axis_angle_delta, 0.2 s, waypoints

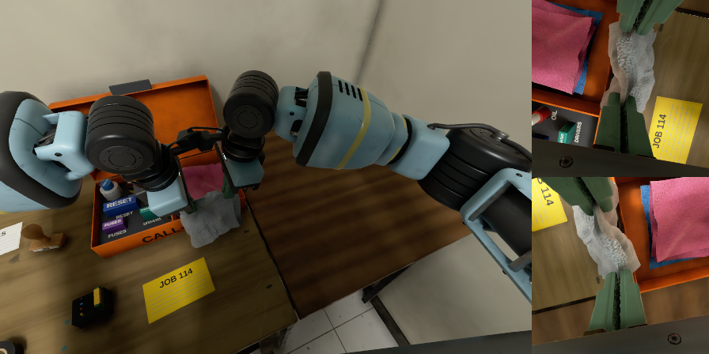R 497 38 925, 5 27 -96, 95 29 14, 3. L 470 113 922, 18 -12 -98, -95 -29 -14, 3. Base. Head -6 49. Camera 193 -8 1305, 66 -7 -75, -10 -100 0

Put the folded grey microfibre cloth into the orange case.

right position: 1.0 0.4 -1.0; rotation: -0.18 0.96 -0.20 2.1; gripper: 0.3
left position: 1.0 0.4 -1.0; rotation: -0.17 0.98 -0.08 2.1; gripper: 0.3
base: 0.0 0.0 0.0
head: -0.4 -0.1
